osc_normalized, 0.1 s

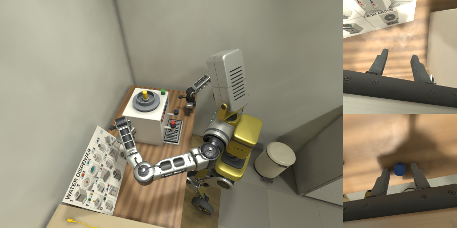R 364 -254 22, 0 -1 -100, 35 -94 0, 47. L 500 300 182, 0 0 -100, 0 -100 0, 50. Base. Camera 7 610 1066, 34 -55 -76, -86 -51 -1

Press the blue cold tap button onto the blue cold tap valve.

[-0.002, 0.001, -0.008, 0.000, 0.000, 0.000, 0.15, 0.000, 0.000, 0.000, 0.000, 0.000, 0.000, 0.09, 0.000, 0.000, 0.000]
